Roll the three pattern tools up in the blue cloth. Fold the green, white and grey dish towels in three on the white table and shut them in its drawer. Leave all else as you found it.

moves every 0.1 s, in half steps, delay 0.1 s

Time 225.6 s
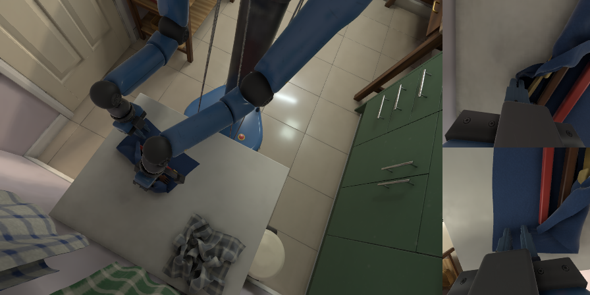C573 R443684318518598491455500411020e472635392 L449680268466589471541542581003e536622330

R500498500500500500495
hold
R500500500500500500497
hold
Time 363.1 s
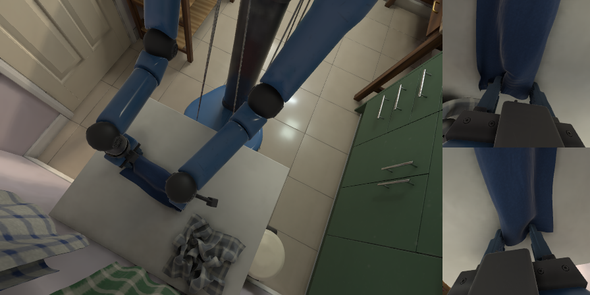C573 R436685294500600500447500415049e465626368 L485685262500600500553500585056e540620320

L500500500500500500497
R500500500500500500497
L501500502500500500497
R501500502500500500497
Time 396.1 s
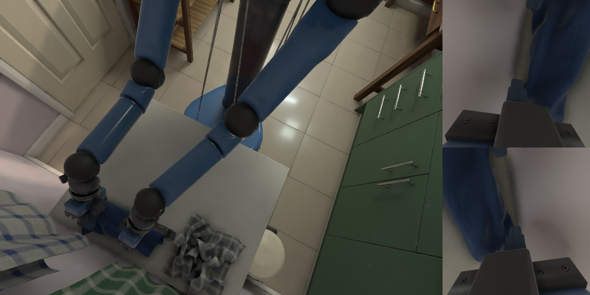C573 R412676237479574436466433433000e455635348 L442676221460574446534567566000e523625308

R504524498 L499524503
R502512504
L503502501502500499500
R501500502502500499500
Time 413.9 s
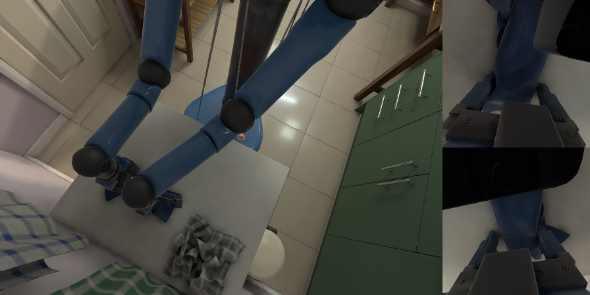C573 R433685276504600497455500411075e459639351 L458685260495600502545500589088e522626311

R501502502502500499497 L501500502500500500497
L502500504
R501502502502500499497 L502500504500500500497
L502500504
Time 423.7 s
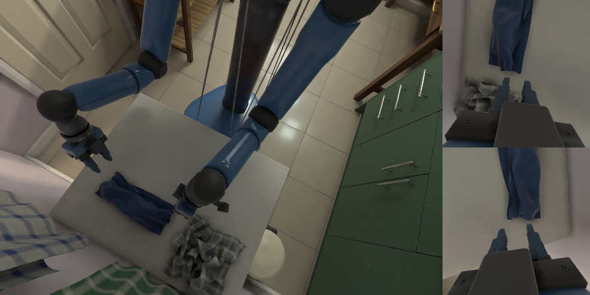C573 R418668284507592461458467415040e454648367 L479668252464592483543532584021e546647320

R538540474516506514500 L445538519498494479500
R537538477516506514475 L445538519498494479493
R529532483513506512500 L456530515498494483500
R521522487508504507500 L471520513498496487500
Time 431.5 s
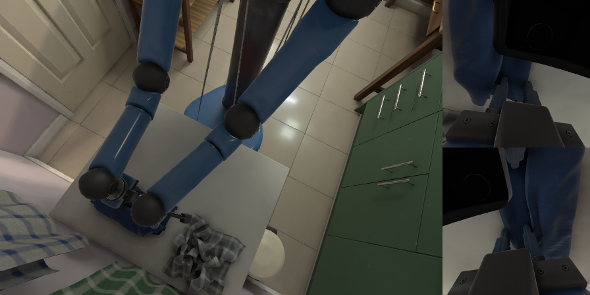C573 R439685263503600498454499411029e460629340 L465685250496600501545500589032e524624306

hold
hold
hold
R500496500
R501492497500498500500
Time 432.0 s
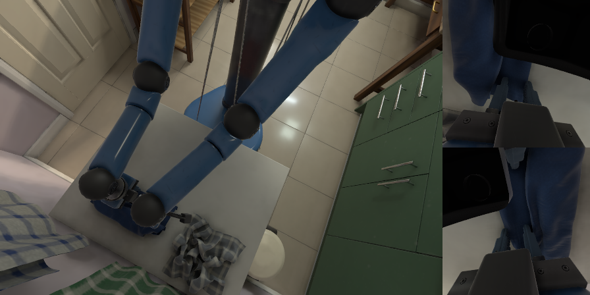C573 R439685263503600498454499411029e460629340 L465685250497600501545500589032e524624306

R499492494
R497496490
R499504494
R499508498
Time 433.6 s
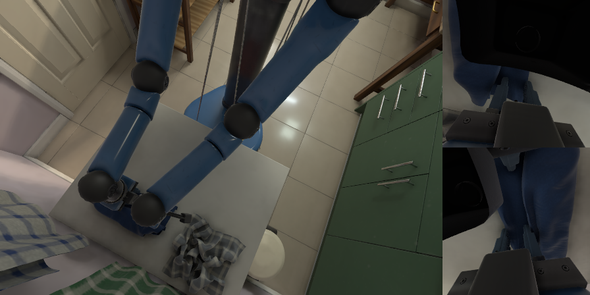C573 R438685261503600498455499411029e460627339 L465685250497600501545500589027e524623306

R500508500500500500494 L499510498500500500495
hold
R499508498 L499508498
hold
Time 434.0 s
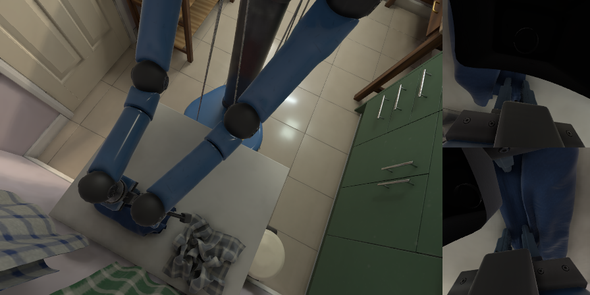C573 R438685261502600498455500411020e460627338 L465685250497600501545500589021e524623306

R499510498499500498494 L499508498500500500494
R499508498
R499508498500500500495 L499510498500500500494
hold
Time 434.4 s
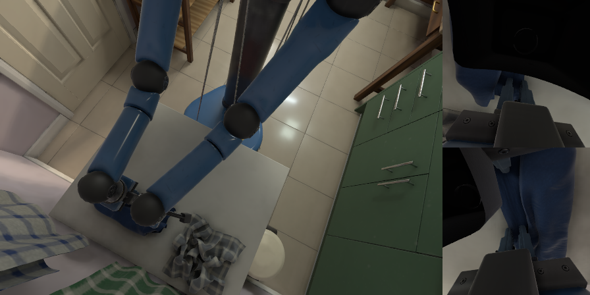C573 R438685261503600498455500411014e459627338 L465685250497600501545501589016e524623306

R497510499500500500497 L501508497503500501497
R496508497
L501510497500500500495
L501510497
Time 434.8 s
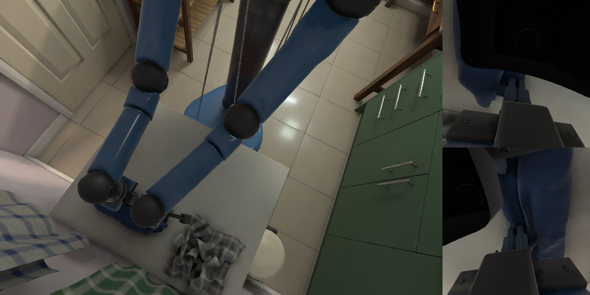C573 R438685261503600498455499411006e459627338 L465685250496600502545500589006e523623305

R497510499
R497510499500500500490
hold
R497510499
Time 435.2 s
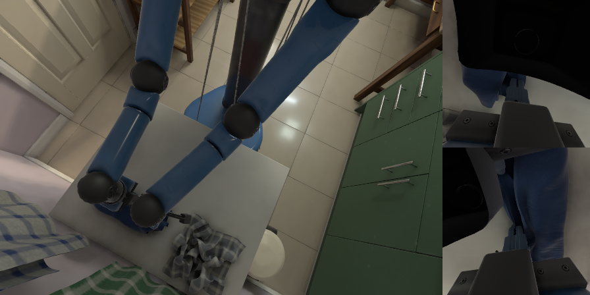C573 R438685261503600498455499411003e459627338 L465685250496600501545501589002e523623305

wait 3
R497508499
hold
R497510499
hold
hold
R501506506498502501500 L504506504498500501500
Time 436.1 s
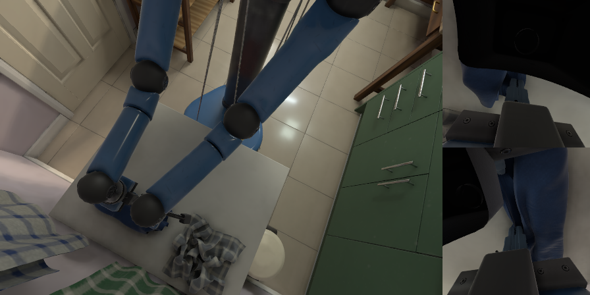C573 R438685261503600498455499411002e459626338 L465685250496600501545501589002e523623305

R505502515496502502500 L508502512496500502500
R512498528494502505500 L513498522494500501500
R517494538492500506500 L519494533490500503500
R519494542491500505500 L522494538489500505500
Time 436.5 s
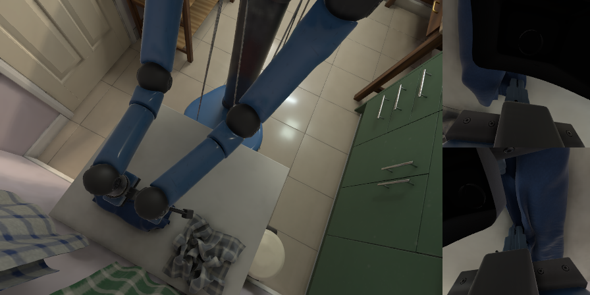C573 R440684264501600494454494411002e461633343 L466684253495600497545505589002e526629309

R519496542491500505500 L522498538489500505500
R518500540490500507500 L521500537491500505500
R518500540490500507500 L520502535491500505500
R518500540491500505500 L519500533490500503500
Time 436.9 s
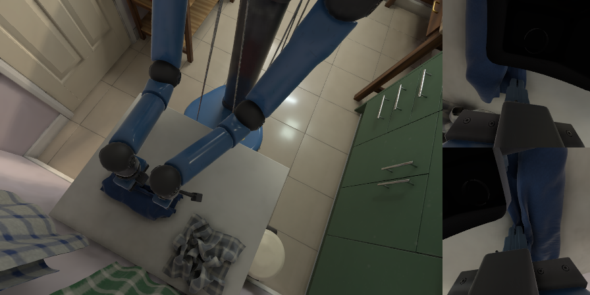C573 R445684273496599486455485412002e466644355 L471684261490599489545514588002e534641319

R517498538491500505500 L520498535490500503500
R516494537489500505500 L519494533489500505500
R513486529486500507500 L514486524486500507500
R502474508483500511500 L504474504481500507500
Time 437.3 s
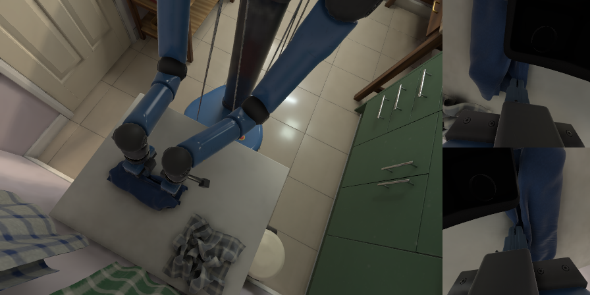C573 R448683281493597479456478413002e470651367 L474683268487598482544522587002e541648328

R491466487483500511500 L494464488481500507500
R484468472482500509500 L486466471482500509500
R478474462482502509500 L482476460482500509500
R476482456484502508500 L480484456484498508500
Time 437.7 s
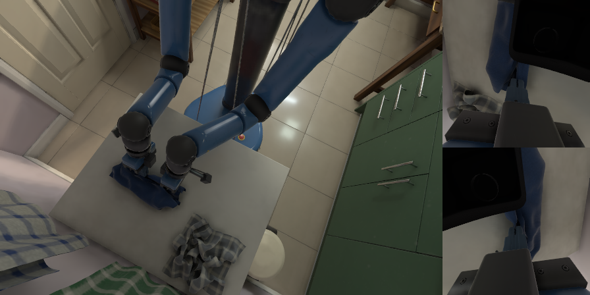C573 R447676278486592464458462418002e472653371 L473676265479592468542538582002e543650331

R476488456487500509500 L481490458486498507500
R476494456487500509500 L481496458487500505500
R476498456488500506500 L482500460487500505500
R479500463491500505500 L486502469491500505500
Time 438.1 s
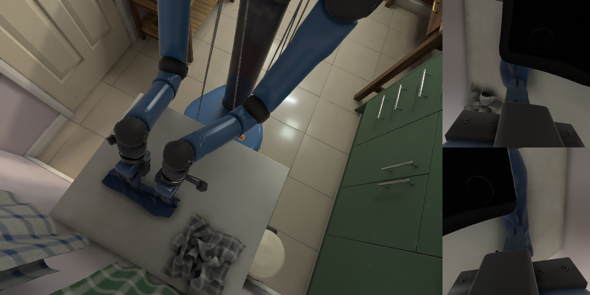C573 R442674269481587455460451422002e471652368 L468674256475588459540548578002e541649329

R485500474493500504500 L491500478493500504500
R491498487 L495500487
R496498496
hold
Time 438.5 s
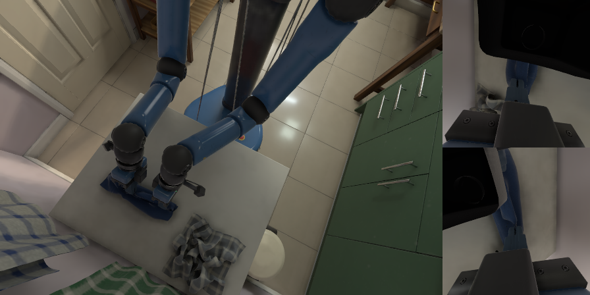C573 R440674264480585452461448424002e470651366 L467674253473585455539552576002e541648328

hold
hold
R494502496 L499500494
R491502491 L498502492
R492504488499500503500 L497504490
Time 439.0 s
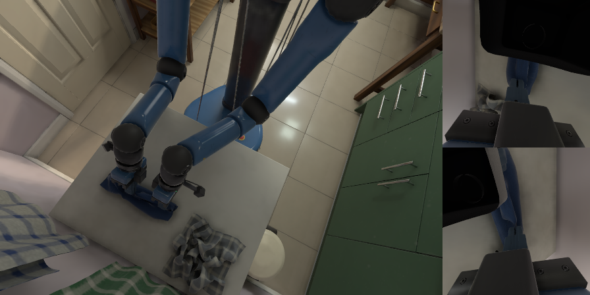C573 R439675264480585452461448424002e470651366 L466674252473585455539552576002e541648328

R493504490 L497504490
R493504490 L497504490
R490502489 L497504490
R490502489 L497504490497498499500
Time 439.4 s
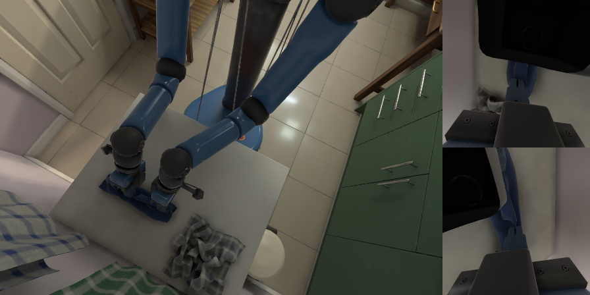C573 R438676262479585452462447424002e469650364 L465675250473585455539552576002e540648327

R493504490 L497504490
R493504490 L497504490
R490502489 L497504490
R492502493 L498502492
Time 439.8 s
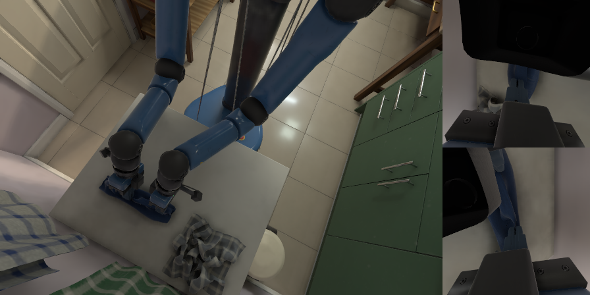C573 R437676260479585451462447424002e469649363 L465676249473585454538553576002e539647326

R496500496
L501500497
hold
hold
hold
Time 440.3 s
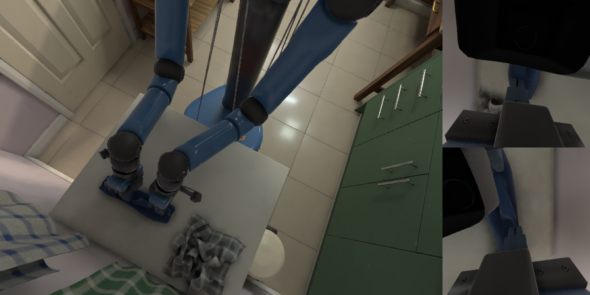C573 R437677259479585451462447424002e468648362 L464676248473585454538553576002e539646326

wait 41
R497500499500500500510 L501502497501500497510
R496502497502500499500 L500504496504500496500
R496502497504502500500 L502504495505500497500
R498502496506500499500 L500502496505500497500
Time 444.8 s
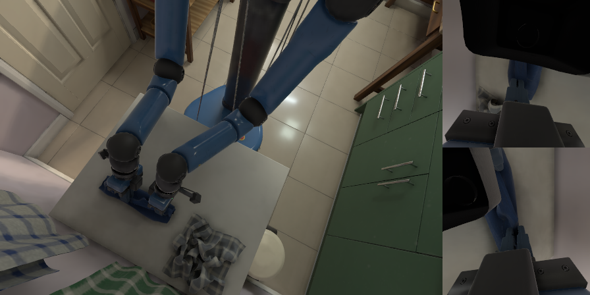C573 R436677259479585452461448424012e468648362 L464677248474586456539551577002e538646325

R500502496505500497500 L498502496505500497500
R498500496505500497500 L498502496505500497500
R496500493505500497500 L496502493504500498500
R494500487 L494502487504500498500
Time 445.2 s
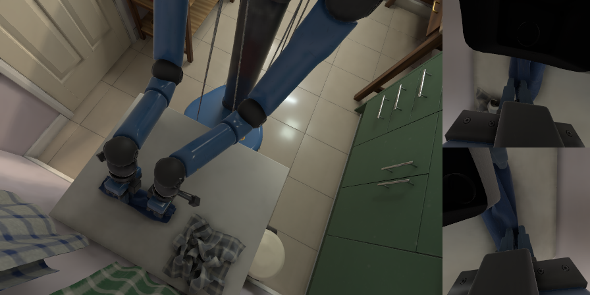C573 R436677258480587456460452422012e467646359 L464677247476588459540548578012e536644323

R492502484504500498500 L491500482504500498500
R490500480 L489502479504500498500
R490502480502500499500 L489502479504500498500
R490502480504500498500 L489502479
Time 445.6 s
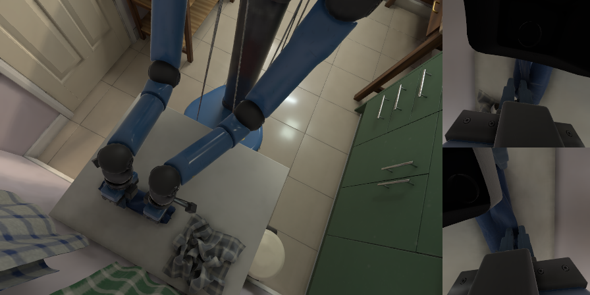C573 R434678255482589458460454421012e466643355 L462678243477589461540545580012e534641319

R491508482504500498500 L489506479504500498500
R491512482504500498500 L491512482504500498500
R491514482504500498500 L492516484504500498500
R489518483504500498500 L491516482
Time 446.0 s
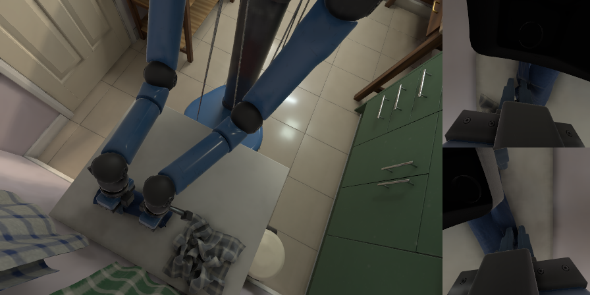C573 R432679250483590461459457419012e464639350 L460680238478591464541542581012e530636315

R487512479498500501500 L490512480498500501500
R489502479490500503500 L488502477493500504500
R487482482486498503500 L493484477488502508500
R484464490484498504500 L499466480488502513500
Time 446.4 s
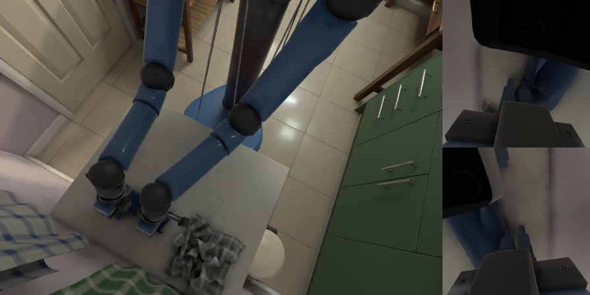C573 R429681245483589458460454421012e462636347 L457682233477589462541545580012e528632312

R484446499483496502500 L505454484489504514500
R484440508484494499500 L512448487491506513500
R478454531488494495500 L525456496497506513500
R472472556495494489500 L538470508501506511500
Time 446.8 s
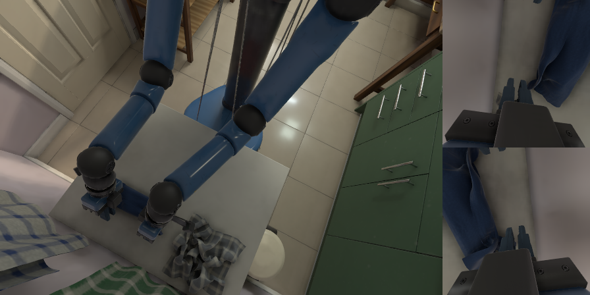C573 R426670246484583447462445425012e461639350 L459671230467584456538554575012e532636313

R469484572500494487500 L543478514505508511500
R470486578500492487500 L544484516507508510500
R470488578500492487500 L546486515507508510500
R468490579502492486500 L547486514507508510500
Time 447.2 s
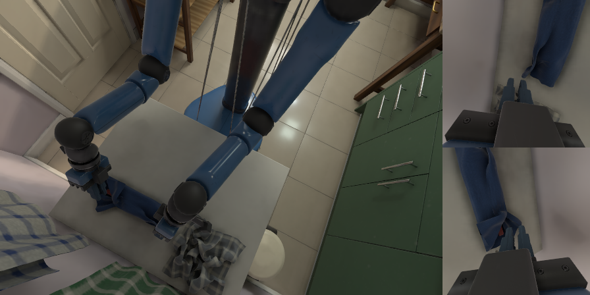C573 R419666260493583445461447425012e457645360 L468667233459582461538555575012e541642315

R468488579502492486500 L547484514509508509500
R470490573503494487500 L543486514508506507500
R482494545503496492500 L525492510504504504500
R494498514 L508498503
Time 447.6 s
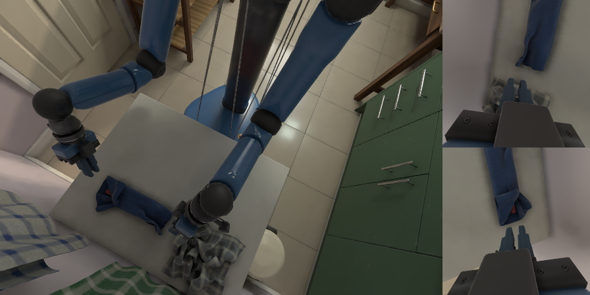C573 R413664277505584445460452422012e452648368 L478664236451581468539553576012e548646316

hold
hold
R515508499505502502503 L492506511501498493503
R536516500513504504495 L484514522503494487496
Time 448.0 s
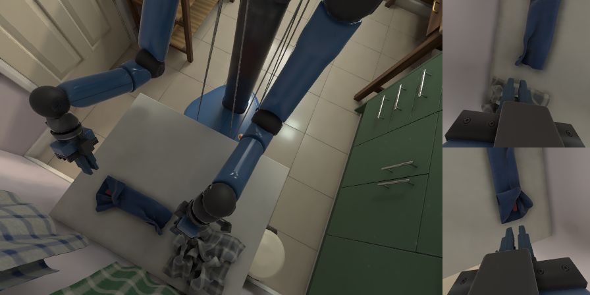C573 R412664279506584447460453421012e451648369 L479664236451581469539552576012e549646316

R555524499524508508500 L474522533504490480500
R566530498530510510488 L467530541504488473485
R570534496530510512500 L464534540506488472500
R563538495530508510500 L464534536507490474500
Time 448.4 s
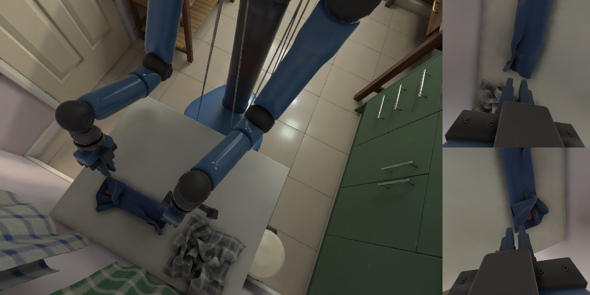C573 R423669278499592460458464417012e458648366 L473669243465588469541545580015e543645319

R538542492525504505500 L467538519509494478500
R515544490518502500500 L471538501508496485500
R495530482 L477526489505498493500
R482512478 L484512486
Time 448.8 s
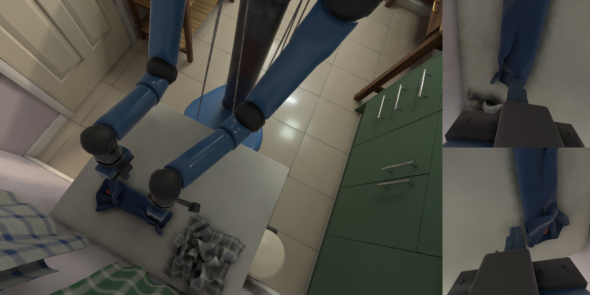C573 R432679276494598479456478413000e462646360 L466678247483595473543532585000e533639317

R477502476499500503500 L487502484
R475498477497500504500 L489500483500500500500
R475498477 L488498481
R474498475498500501500 L489500483
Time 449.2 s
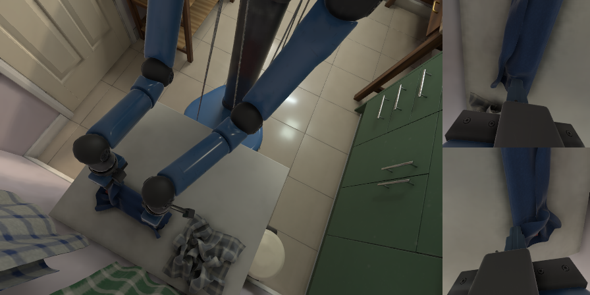C573 R427680271493597478456477413000e460643356 L463679244483595474543531585000e530635314

R476498474496500502500 L488500481
R476500474 L489500483
R474500475496500502500 L489500483
R475500477496500502500 L488502486
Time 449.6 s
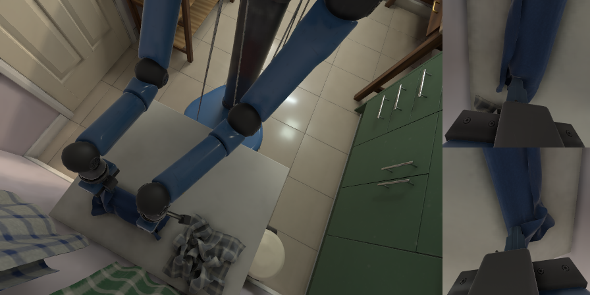C573 R421680265492597477456475413000e457639352 L460679239483595474543531585000e527631311

R476500479496500502500 L487504487
R476502479495500503500 L486508489498500501500
R476504479493500504500 L485510492496500502500
R477504480493500504500 L486512494496500502500
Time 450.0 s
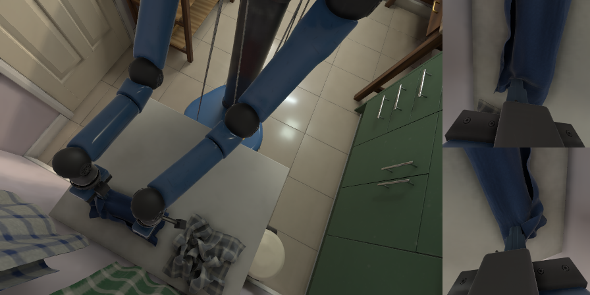C573 R415680260490596473457472414000e454635348 L457681236483595473543532585000e525627308

R477504480493500504500 L481508494496500502500
R476504479491500505500 L479506497496500504500
R475506477491502505500 L474506502496500504500
R477506476491502505500 L470504504496500504500
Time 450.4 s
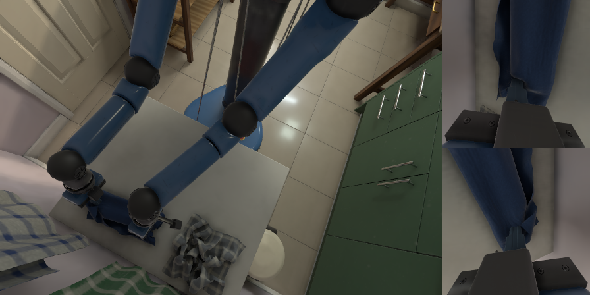C573 R410681255487594468458465416000e452633347 L453683235481593470542535584000e523624307

R485506483493500504500
L494500501
hold
hold
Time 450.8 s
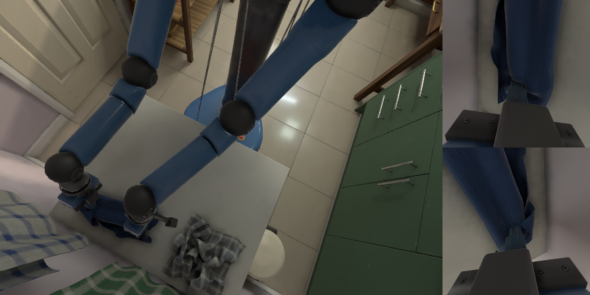C573 R407681252486592464458461418000e450631346 L450683236479593469541538583000e521623308

hold
R493504490496500502500 L484502504496502502500
R484504481491500505500 L471502508493502504500
R479494486487498502500 L463502512491502505500
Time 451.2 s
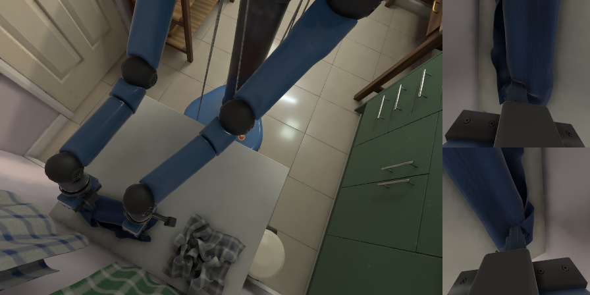C573 R407681252485591463458460418000e450631345 L448683236478592468542539582000e520622308

R479482495487496500500 L463502512491502505500
R480472501485496501500 L462500514491500505500
R484470504484494499500 L463498516490500507500
R483470506486494498500 L464498518490500507500
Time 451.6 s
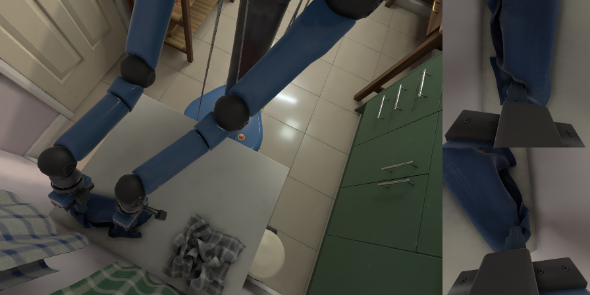C573 R402677250485586452461450423000e449632348 L439683239475588461541546579000e517621311

R483470511486496498500 L465498515489500505500
R482472527488494495500 L464498514491500505500
R480472544493494490500 L465498515493500504500
R480472553495494489500 L468498516493500504500
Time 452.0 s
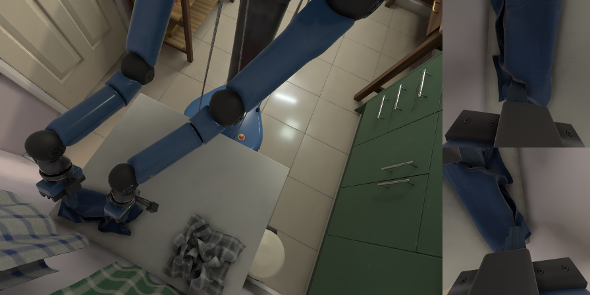C573 R398671254490582443463444426000e447636353 L431683243471584455539553575000e514620314

R486472552495492491500 L471490514491500505500
R503478546500494491500 L488466504494500505500
R521482537504498494500 L511442495497502504500
R530488528504498496500 L538440490502504504500
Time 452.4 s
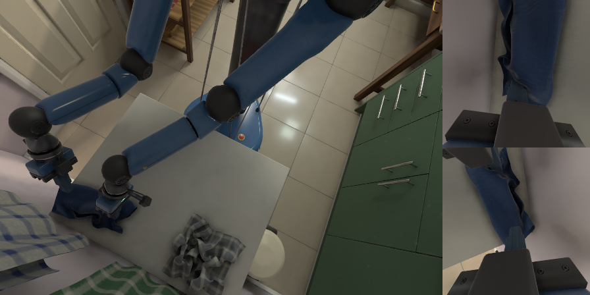C573 R396665265498581441462445425000e444640360 L427678245468581451537558572000e512620316

R530492520 L558452491504504504500
R526496516504500498500 L578470490506504504500
R521498510 L589482491508504503500
R520500508502500499500 L597488492511504504500
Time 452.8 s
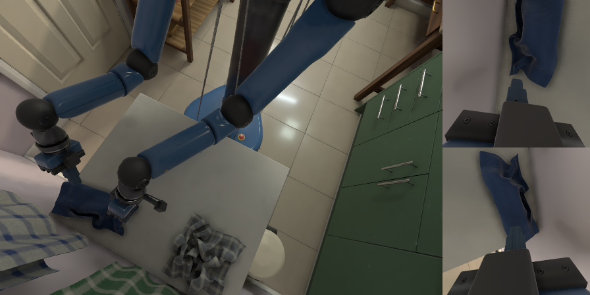C573 R402664269500582443462448424000e447643363 L439669243465581454538557573000e523632318

R520500508503500501500 L597488492511504504500
R520498508504500500500 L596486490509506504500
R520498508 L594488491508506503500
R515500508502502499500 L577492493507504501500
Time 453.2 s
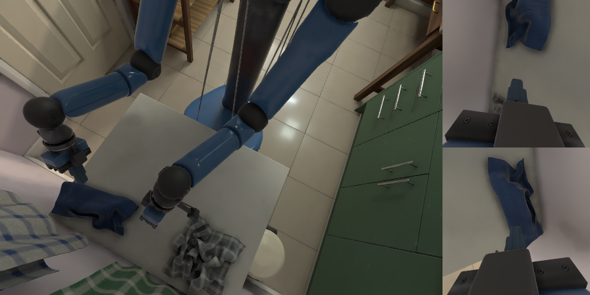C573 R407664271500584445461450423000e449644364 L462665241460583462539553575000e536641318

R512500505 L554494495507502501500
L528496497
hold
hold
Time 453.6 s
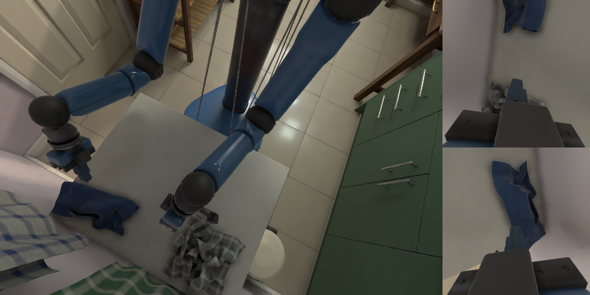C573 R409664272500584446460450423000e451645365 L472664240459584465539550577000e543645317

L500500500
R500500500501500502510
R500504496505498502500
R502508490512498501530
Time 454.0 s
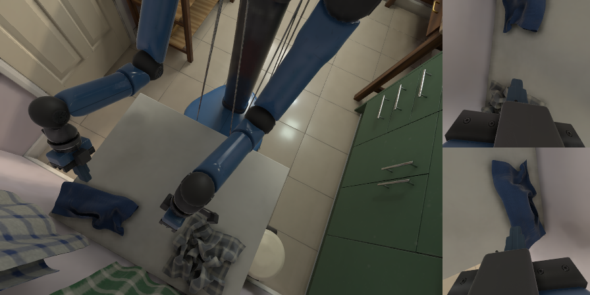C573 R409664272499585447461451422000e451645365 L472664240459585466540550577000e543644317

R501514484519496502500
R500518478521496503540
R501518475524496503535
R502518477524496503540
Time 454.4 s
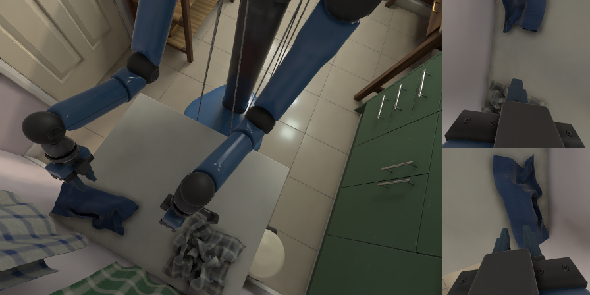C573 R409668268499591459464462415036e449640358 L472664240459585466540550577000e543644317

R500516478524496503500
R500518478526496503522
R500524478528496502500
R502528481527498500500
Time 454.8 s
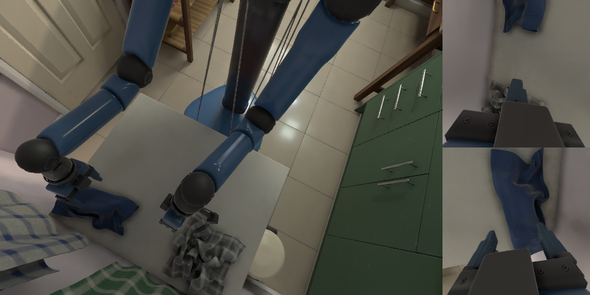C573 R409672263499598478467479408080e447630346 L472664240459585465540550577000e543644317

R500528487522500500500
R499524494518500500500
R500514500511500499500
hold
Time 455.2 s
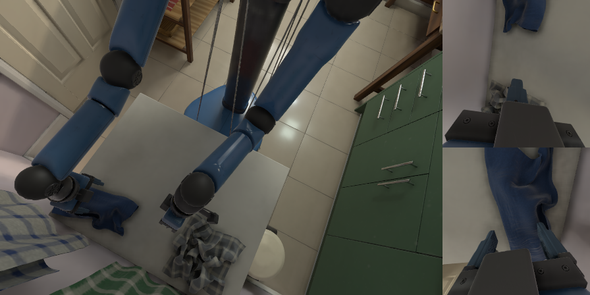C573 R409678260499600494468494405080e445615336 L472664240459585466540550577000e543644317

hold
hold
hold
R500504500
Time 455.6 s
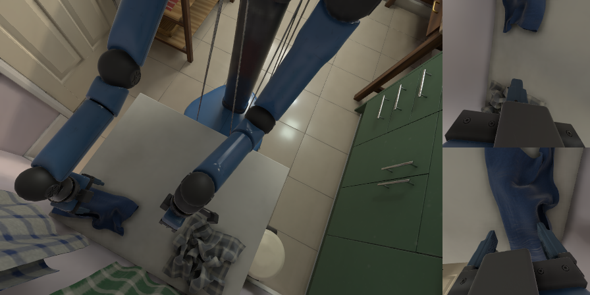C573 R409678260500600495468495405080e444614335 L472664240459585466540550577000e543644317

R500508500
R500510500
R500510500503500501500
R501510502
